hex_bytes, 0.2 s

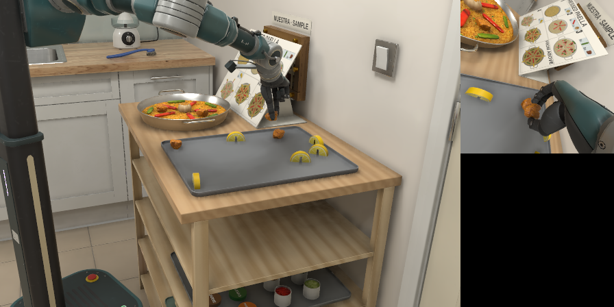R 133 424 1351, 18 98 -4, 18 1 98, 28, tips 15 24 124, 24 66 125, 7 67 126, -10 42 58, -22 41 52. Base. Camera 519, 0 38 93, 100 -1 0

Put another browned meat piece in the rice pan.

9BC9957987BB80B6F2DB8800800800800800800800800800800800800800800800800800800
